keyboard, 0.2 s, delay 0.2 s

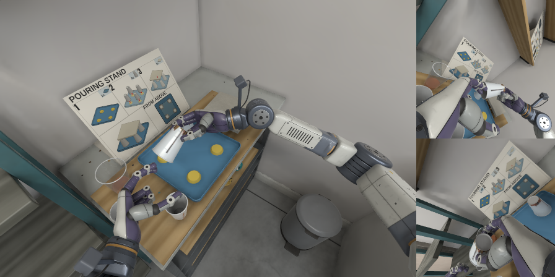R -82 400 357, -79 10 -61, -56 31 77, 40, tips 14 17 124, 23 72 125, 6 72 125, -10 42 59, -22 40 53. L -108 408 214, 71 10 69, 70 -2 -72, 80, tips 15 1 124, 23 -94 126, 6 -94 125, -10 -40 66, -21 -39 59. Base. Camera 1515, -1 77 64, 100 1 0

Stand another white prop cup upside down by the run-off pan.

R> a21 f2 w20 i8 q1 l7 x15 L> d2 f6 w1 k7 e1 j8
